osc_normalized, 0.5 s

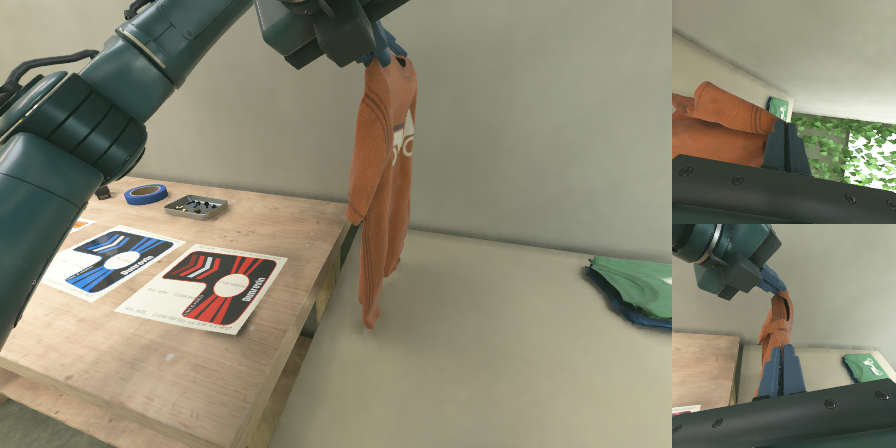R 441 45 419, 89 -27 -37, -10 -90 42, 3. L 599 27 427, 38 -77 -52, -8 -59 81, 3. Base. Head 12 30. Camera 118 19 400, 85 18 -50, 21 -98 0

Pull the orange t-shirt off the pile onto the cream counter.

[0.027, -0.153, -0.103, 0.006, 0.033, -0.048, 0.98, 0.027, -0.178, -0.102, 0.060, -0.010, -0.029, 0.98, 0.000, 0.000, 0.000, 0.000, 0.000]
